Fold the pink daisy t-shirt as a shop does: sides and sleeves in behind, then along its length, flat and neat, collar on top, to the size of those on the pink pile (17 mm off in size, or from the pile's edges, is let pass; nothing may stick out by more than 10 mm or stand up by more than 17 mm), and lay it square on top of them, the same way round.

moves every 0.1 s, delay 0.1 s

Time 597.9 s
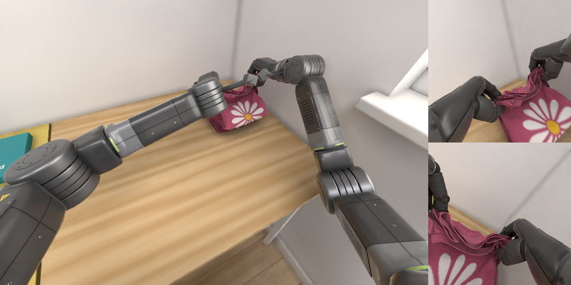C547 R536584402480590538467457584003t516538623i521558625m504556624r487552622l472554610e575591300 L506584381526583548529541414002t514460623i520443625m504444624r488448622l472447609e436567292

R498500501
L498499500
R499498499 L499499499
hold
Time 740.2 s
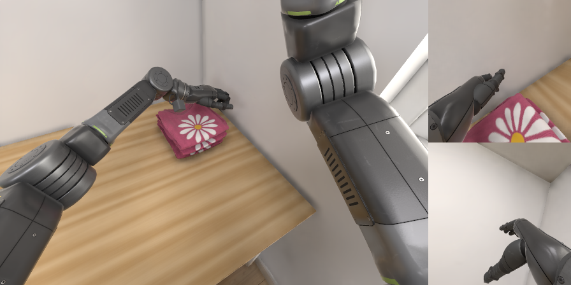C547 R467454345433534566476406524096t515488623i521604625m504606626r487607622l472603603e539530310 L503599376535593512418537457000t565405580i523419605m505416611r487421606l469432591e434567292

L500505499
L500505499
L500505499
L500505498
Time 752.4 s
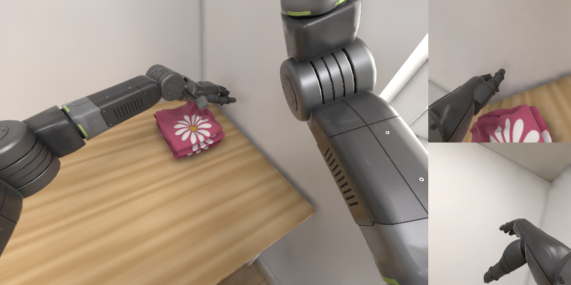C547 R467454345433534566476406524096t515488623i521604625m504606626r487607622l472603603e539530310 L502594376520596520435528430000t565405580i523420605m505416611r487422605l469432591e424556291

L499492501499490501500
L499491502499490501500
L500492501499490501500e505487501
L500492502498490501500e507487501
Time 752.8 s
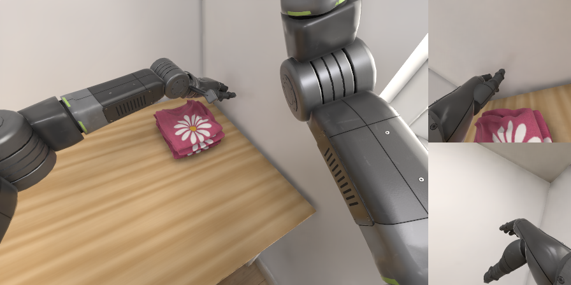C547 R467454345433534566476406524096t515488623i521604625m504606626r487607622l472603603e539530310 L502591377517596521444526421000t565405580i523420605m505416611r487422605l469432591e425551292

L499493502498489501500e507488501
L498493503499489501500
L498493503499489501500
L498493503499489501500
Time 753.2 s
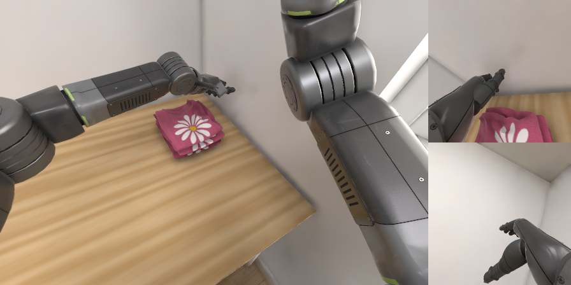C547 R467454345433534566476406524096t515488623i521604625m504606626r487607622l472603603e539530310 L501589378512597521456524414000t565405580i523420605m505416611r487422605l469432591e427546292

L498494503499488501500
L498495503499487501500
L498495504499487501500
L498496504499487501500
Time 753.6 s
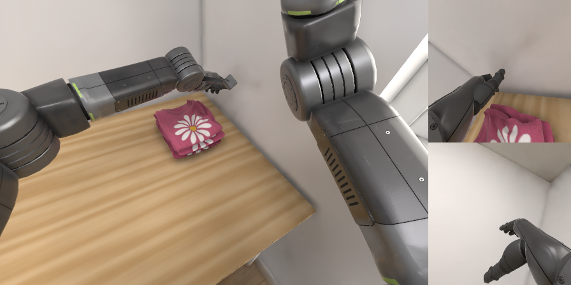C547 R467454345433534566476406524096t515488623i521604625m504606626r487607622l472603603e539530310 L500587380508598521471522407000t565405580i523420605m505416611r487422605l469432591e431544292

L498496504499487502500
L499497502499491501500
L499497500500496501500
hold
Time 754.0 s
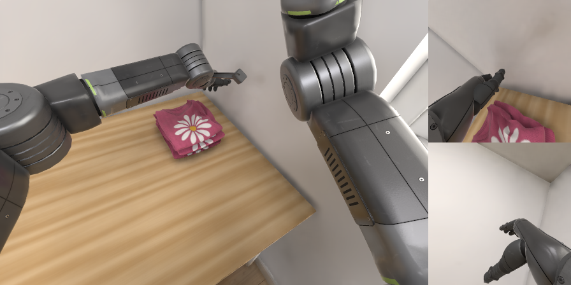C547 R467454345433534566476406524096t515488623i521604625m504606626r487607622l472603603e539530310 L499586382504598520484520403000t565405580i523420605m505416611r487422605l469432591e436542293

hold
hold
L500499499i500498501
Lt498498499i500486506m500493504r500498502
Lt496495497i502464507m500472509r499484508l499494504
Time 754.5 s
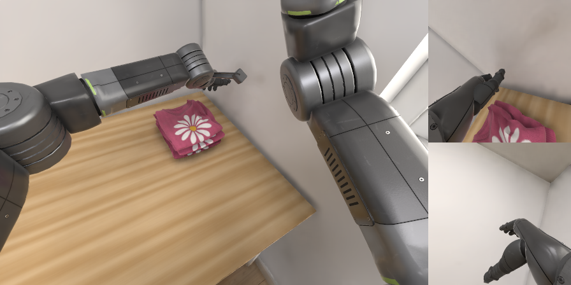C547 R467454345433534566476406524096t515488623i521604625m504606626r487607622l472603603e539530310 L499586382503598520484521403000t565405580i523418606m505416612r487422605l469432591e436542293

Lt493493496i503448496m500449502r498459507l496477508
Li503458489m500448491r496445494l494461504
Lt494496498i502476486m500466487r497457487l493457491
Li501490491m500484489r498475485
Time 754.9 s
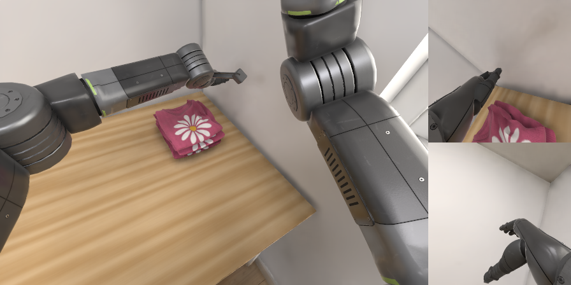C547 R467454345433534566476406524096t515488623i521604625m504606626r487607622l472603603e539530310 L499586382503598520484521403021t558398576i526364604m505359613r484371609l464399599e436542293

Li499497497l498489493
Lt501506505i494516514m499513509r500501501l500499499
Lt498519511i490549529m499557519r501532519l501513509
Lt490533512i492578525m500595493r505582512l508555512
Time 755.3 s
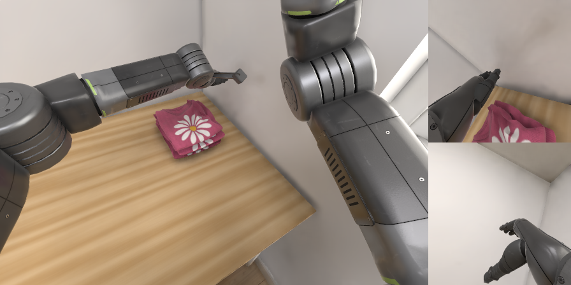C547 R467454345433534566476406524096t515488623i521604625m504606626r487607622l472603603e539530310 L499586382503598520484521403020t555399579i523368608m504360613r483359602l461382590e436542293

Lt477542504i497572510m502584460r507595471l515576486
Lt471541497i500544499m504544455r506564448l514560461
Lt478528493i500516497l511524461
Lt489512494i500505499m500502493
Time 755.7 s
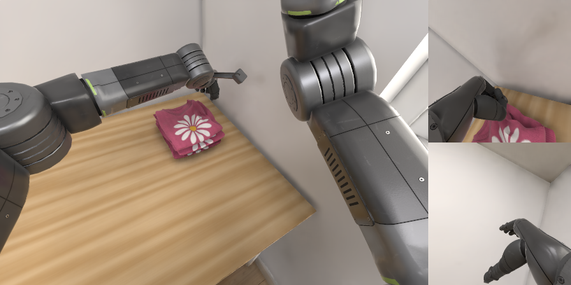C547 R467454345433534566476406524096t515488623i521604625m504606626r487607622l472603603e539530310 L499586382503598520484521403000t530447585i517446626m506455581r490460575l476461571e436542293

Lt497503498m500501495r500500496l501500495
L499499500501501500500t498502499i501504499l500500498
L498501502502502501500r500500499
L496504504504504501500t498502499
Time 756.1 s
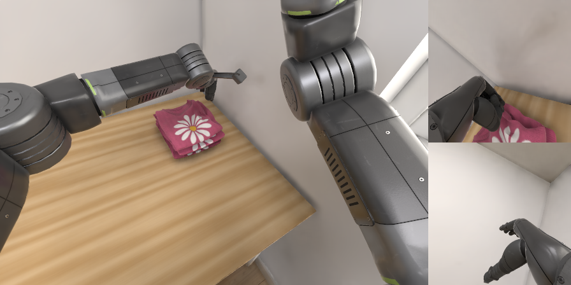C547 R467454345433534566476406524096t515488623i521604625m504606626r487607622l472603603e539530310 L499586382503598521483521404000t522454581i517451625m506457575r490460567l477461560e436542293

L495505506505506502500i500501500
L493506507506507502500
L493506508507507502500e493506499
L493508508507507502500e494506499
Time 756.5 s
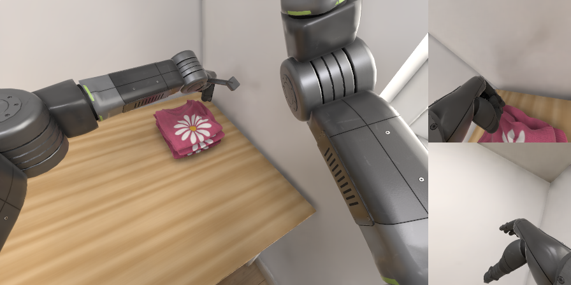C547 R467454345433534566476406524096t515488623i521604625m504606626r487607622l472603603e539530310 L497588385503596527475527407000t521456580i517452624m506457575r490460566l477461560e434544293

L494508508507507502500
L493509507507506502500
L494509506506506502500
L495509505505505502500
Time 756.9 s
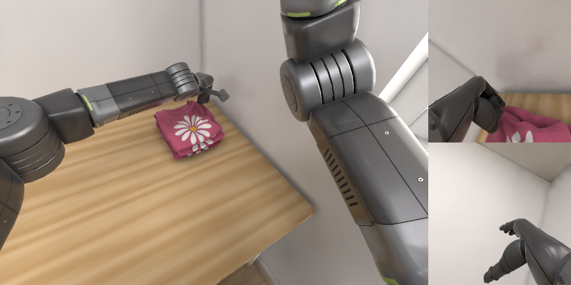C547 R467454345433534566476406524096t515488623i521604625m504606626r487607622l472603603e539531310 L494592389503593536466534412000t521456580i518453624m506457575r490460566l477461560e431547293

L497508504503504501500
L498509502502502501500
L499509500
L500508499501500500500
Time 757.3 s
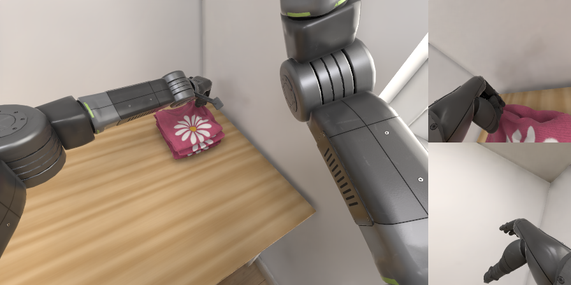C547 R467454345433534566476406524096t515488623i521604625m504606626r487607622l472603603e539531310 L493596391503592539462537415000t521456580i518453624m506457575r490460566l477461560e430550293

L500507499
L500507499
L500507499
L500506499
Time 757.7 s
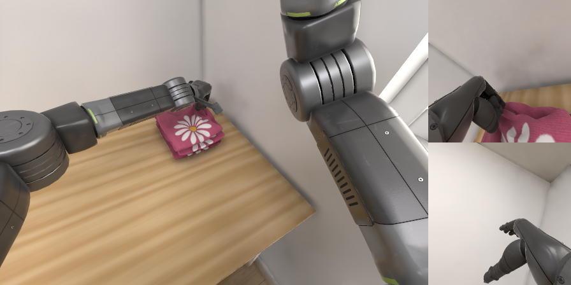C547 R467454345433534566476406524096t515488623i521604625m504606626r487607622l472603603e539531310 L493599391503592539462537415000t521456580i518453624m506457575r490460566l477461560e430552293

L500505498
L500503498
hold
hold
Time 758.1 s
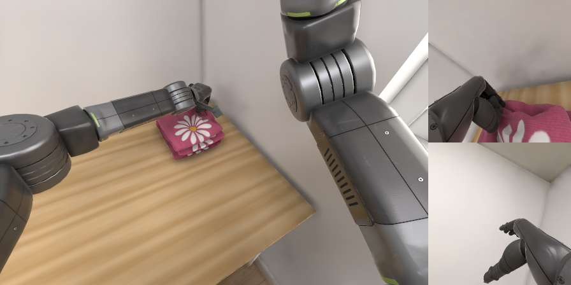C547 R467454345433534566476406524096t515488623i521604625m504606626r487607622l472603603e539531310 L493602391503592539462537415000t521456580i518453624m506457575r490460566l477461560e430554293

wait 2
L500499499
L500500499
L501501500
L501502500
L501503500
L500503500
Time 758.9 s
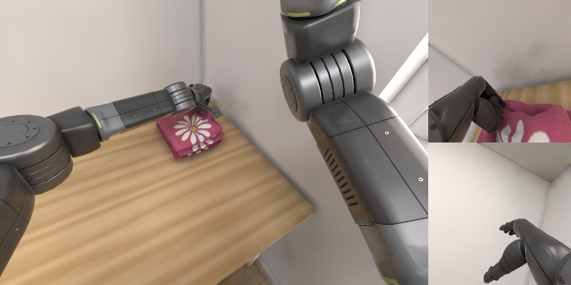C547 R467454345433534566476406524096t515488623i521604625m504606626r487607622l472603603e539531310 L494602391503592539462537415000t521456580i518453624m506457575r490460566l477461560e431554293

L500503500
L500502500
L500502500500501500500
L500502500
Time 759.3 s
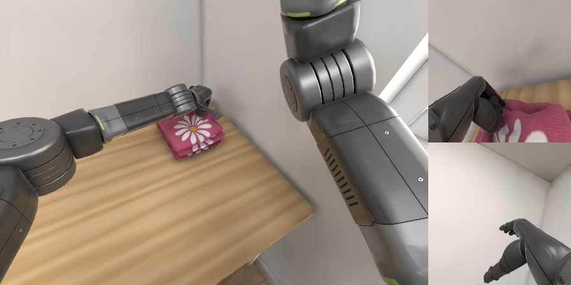C547 R467454345433534566476406524096t515488623i521604625m504606626r487607622l472603603e539531310 L494604392503592539462537415000t521456580i518453624m506457575r490460566l477461560e432556293

L500502500
L500502500
L500501499
Li499498501
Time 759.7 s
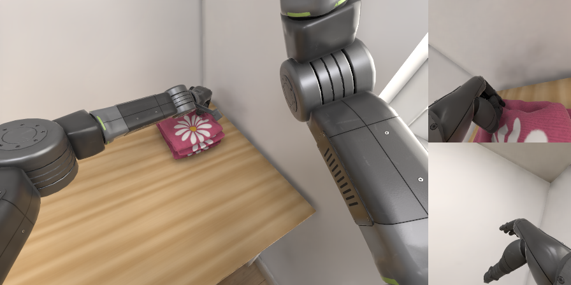C547 R467454345433534566476406524096t515488623i521604625m504606626r487607622l472603603e539531310 L494605392503592539461537416000t521456580i518453624m506457575r490460566l477461560e432556293

hold
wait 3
L499500498i499498501
L498500498
L497500498
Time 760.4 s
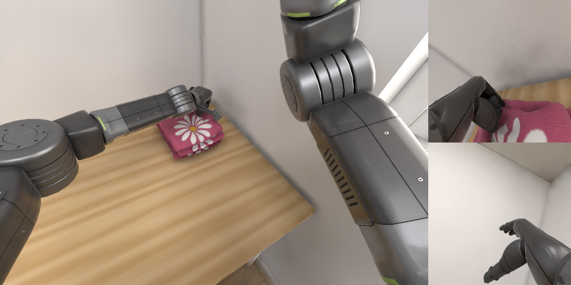C547 R467454346433534566476406524096t515488623i521604625m504606626r487607622l472603603e539531310 L494605392503592539461537416000t521456580i517452624m506457575r490460566l477461560e432556293

L496500498
L496500497
L495500497
L496500496
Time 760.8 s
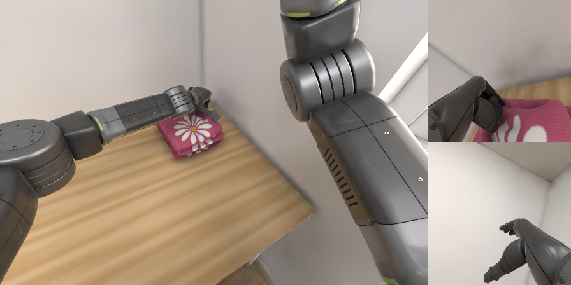C547 R467454346433534566476406524096t515488623i521604625m504606626r487607622l472603603e539531310 L493605391503592539461537416000t521456580i517452625m506457575r490460566l477461560e431556293

L496500497
L497500497
L497500497
L497500497i500501500e498497500
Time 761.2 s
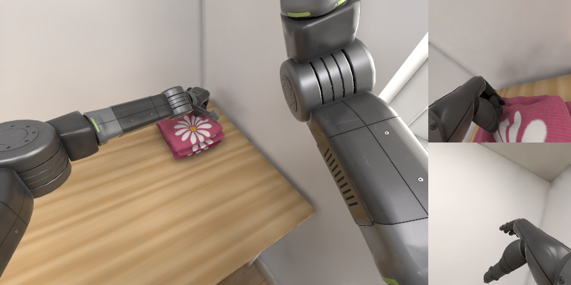C547 R467454346433534566476406524096t515488623i521604625m504606626r487607622l472603603e539531310 L492605391503592539461537416000t521456580i517451625m506457575r490460566l477461560e429556292

hold
Li500502499
Li500504499
Li501504499
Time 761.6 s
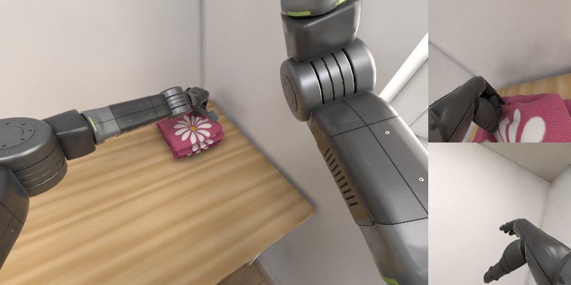C547 R467454345433534566476406524096t515488623i521604625m504606626r487607622l472603603e539530310 L491605390503592539461537416000t521456580i517449625m506457575r490460566l477461560e429555292

Li501505499
hold
Li501505498
L498500498i500505498
hold
L498500498i501505498
L498500498
